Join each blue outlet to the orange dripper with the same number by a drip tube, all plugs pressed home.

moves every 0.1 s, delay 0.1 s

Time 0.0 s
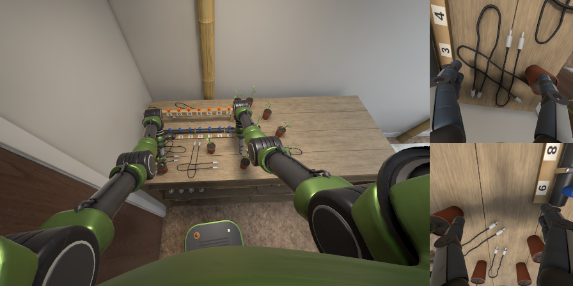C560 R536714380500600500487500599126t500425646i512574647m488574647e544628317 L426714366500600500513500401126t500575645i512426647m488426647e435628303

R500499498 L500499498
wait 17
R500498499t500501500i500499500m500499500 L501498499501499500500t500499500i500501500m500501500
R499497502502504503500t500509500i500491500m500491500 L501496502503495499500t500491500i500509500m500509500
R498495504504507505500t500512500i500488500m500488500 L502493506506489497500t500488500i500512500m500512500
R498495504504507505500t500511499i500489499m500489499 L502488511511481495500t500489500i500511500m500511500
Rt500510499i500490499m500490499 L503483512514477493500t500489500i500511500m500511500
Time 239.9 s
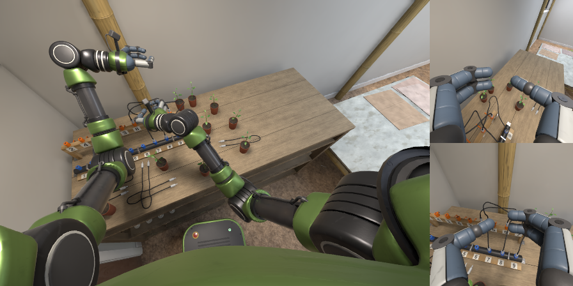C560 R432624367449531580581488557020t500481629i512518630m488518630e527648278 L439589399558531576579500439027t500523629i512478630m488479631e418624303

hold
hold
hold
hold
L502499498
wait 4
B498506500
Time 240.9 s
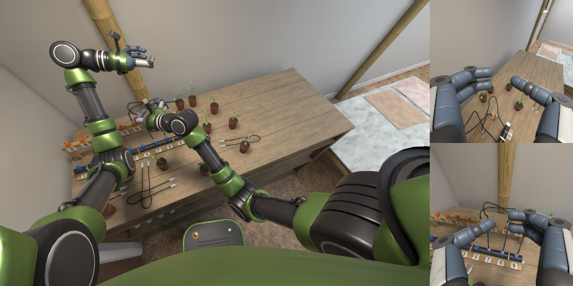C560 R432624367449531580581488557020t500481629i512518630m488518630e528648278 L440589399558531576579500439027t500523629i512478630m488479631e418624303

B495517500
B492530499
B490540499
B488548500
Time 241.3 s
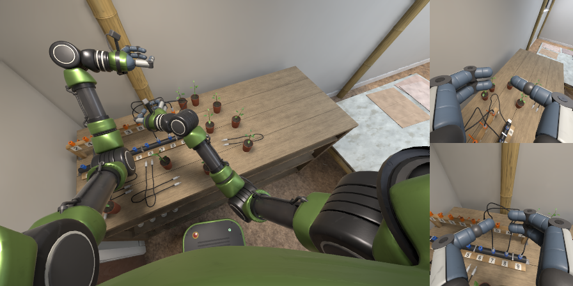C560 R431624366449531580581488557020t500481629i512518630m488518631e527648278 L439589398558531575579500439027t500523629i512478630m488479631e418624303

B486554500
B485557500
B485557499
B486554499
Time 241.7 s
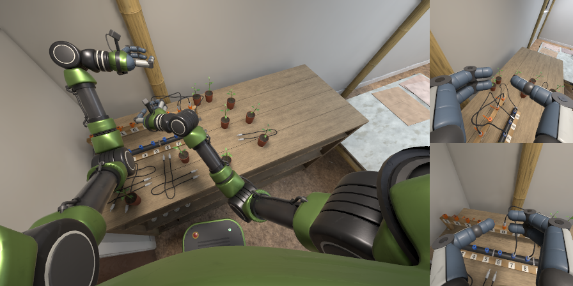C560 R433624367449531580581487557020t500481629i512518630m488518631e531648279 L440589399558531576579500439027t500523629i512478630m488479631e422624304

B487548500
B489540500
B492530500
B495519500
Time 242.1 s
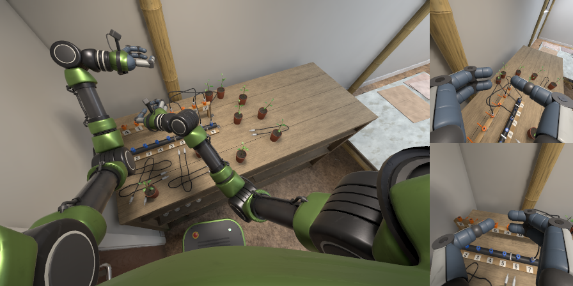C559 R433624367449531580581487557020t500481629i512518630m488518630e531648279 L440589399558531576579500439027t500523629i512478630m488479631e422624304

hold
hold
hold
hold
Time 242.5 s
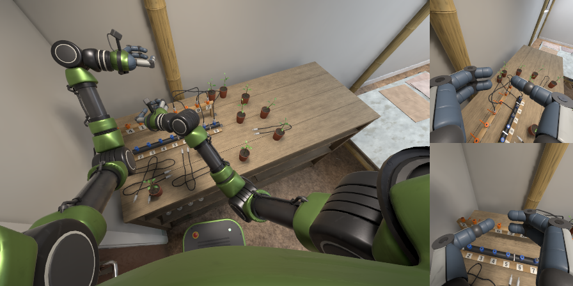C560 R433624367449531580581488557020t500481629i512518630m488518630e528648278 L441589399558531575579500439027t500523629i512478630m488479631e419624303

hold
hold
hold
hold
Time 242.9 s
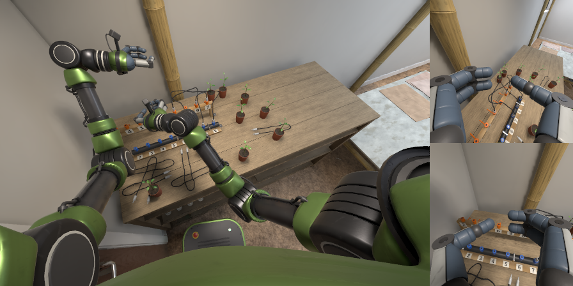C560 R432624367449531580581487557020t500481629i512518630m488518630e528648278 L440589399558531576579500439027t500523629i512478630m488479631e419624303

hold
L503500499
R502503499503497495500 L501502499
R501508499506494490500 L499506498
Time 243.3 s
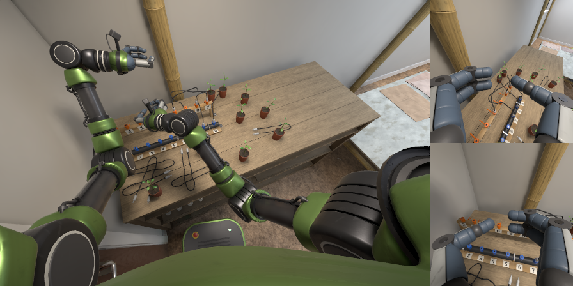C560 R432624367449531580581487557020t500481629i512518630m488518631e527648278 L440589399558531575579500439027t500523629i512478630m488479631e418624303

R502514500511490482500 L498511498
R503519501514486477500 L498516499
R505524500517482473500 L498519499500501500500
R506526498517479472500 L498521499
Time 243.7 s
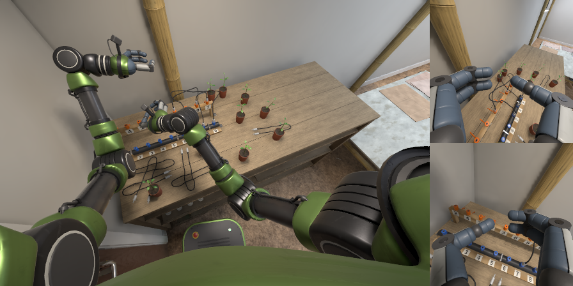C560 R433630367445532577568462563020t500481629i512518630m488518631e527647279 L439594399558531576579500439027t500523629i512478630m488479631e419626302

R507528496517477471500 L498523499
R508529496516476471500 L497524498
R509530495516475472500 L497525498
R510531494515474472500 L496526498
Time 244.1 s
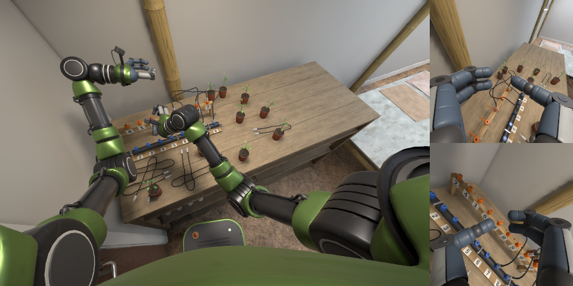C560 R435640366437538568530431566020t500481629i512518630m488518630e526646281 L437602399559531575579500438027t500523629i512478630m488479631e419628299

R511533494515473472500 L497528498
R511534495515473472500 L497529498
R511535496514473473500 L497529499
R510535497514473472500 L496529499
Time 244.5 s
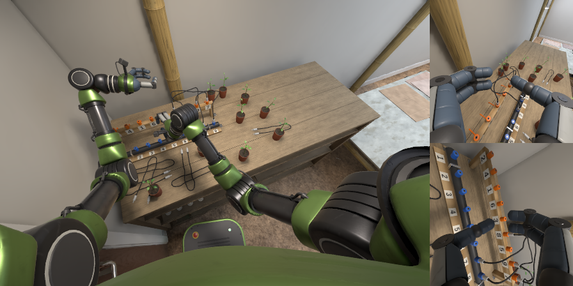C560 R438652364431549554483417553020t500481629i512518630m488518631e526645283 L436613399559531575579500438027t500523629i512478630m488479631e419631295

R509535497512473472500 L496528499
R509535497511473471500 L496527498
R509534496509473470500 L496526499
R509531495507473469500 L496525499
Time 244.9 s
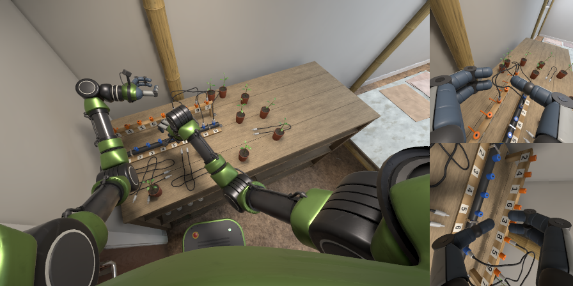C560 R441666363435565540441424528020t500481629i512518630m488518630e523644285 L434623399559531575579500438027t500523629i512478630m488479631e420634293

R511529493504474468500 L497524499
R512527492501475468500 L498523498
R515527490499476467500 L498522498
R516526488497477468500 L498521498
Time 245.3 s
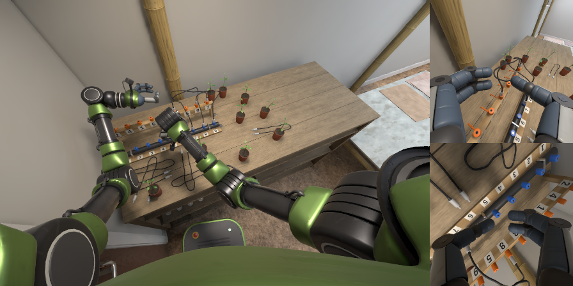C560 R445677361454586525412453501020t500481629i512518630m488518631e517640287 L432632399559531575579500438027t500523629i512478630m488479631e420635291

R518528486495481470500 L498518499500499500500
R519531485493485473500 L499515499
R515536488494491481500 L500509499
R510537491496496489500 L500504499
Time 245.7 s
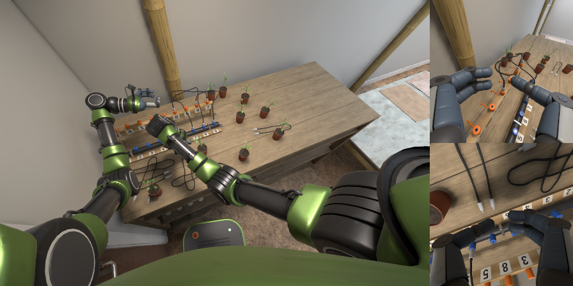C560 R452688356484598511403486482020t500481629i512518630m488518631e510636289 L431638399558531575579500439027t500523629i512478630m488479631e420636289

R506534495
R503526497
R502515499
R501506499
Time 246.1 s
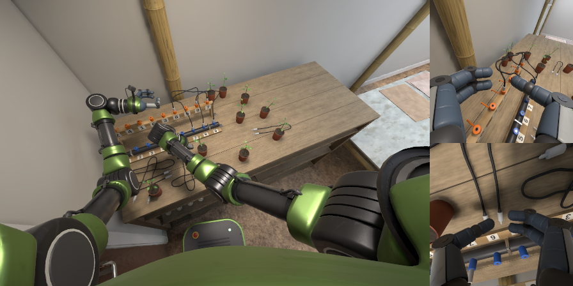C560 R454700354490599508402492480020t500481629i512518630m488518631e508634290 L431639399558531575579500439027t500523629i512478630m488479631e420636289

hold
hold
hold
R500510498
R498521498501499500500
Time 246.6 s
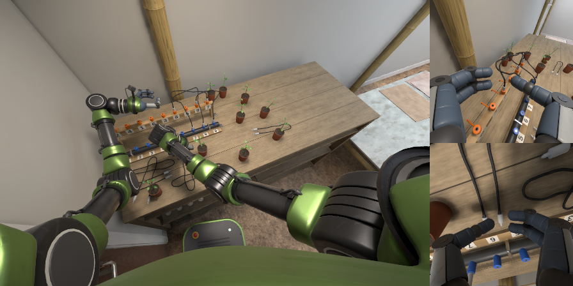C560 R454701354489599508402491480020t500481629i512518630m488518631e508634290 L431639399558531575579500439027t500523629i512478630m488479631e420636289

R498526498
R499524499
R500517498
R501511499 L502499498
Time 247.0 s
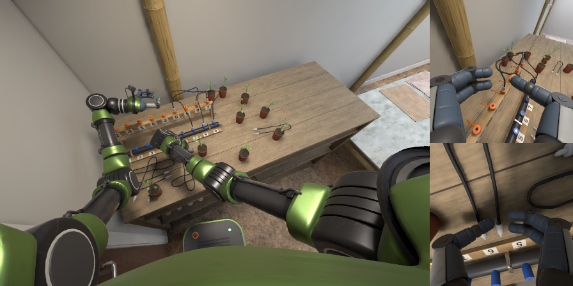C560 R453710354490599509402492480020t500481629i512518630m488518631e506632291 L431639399558531575579500439027t500523629i512478630m488479631e420636289

hold
R502503500
R503503502t500499502
R503502505
